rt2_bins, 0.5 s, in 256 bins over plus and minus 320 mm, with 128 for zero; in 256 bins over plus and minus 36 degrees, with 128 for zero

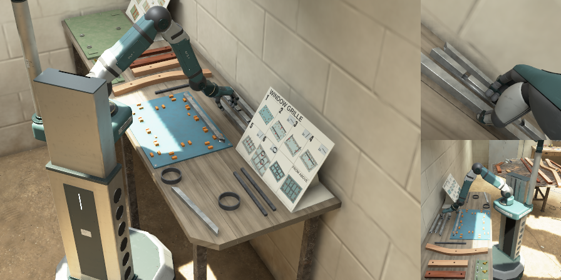R 515 -362 31, 19 -10 -98, 71 -67 20, 31, tips 15 23 125, 21 69 125, 4 70 125. Base. Camera -1492 -1048 1431, 75 29 -60, 36 -93 0

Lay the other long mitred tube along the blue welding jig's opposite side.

0 128 128 126 128 128 128 172 128 128 128 128 128 128 128 128 128 128 128 128
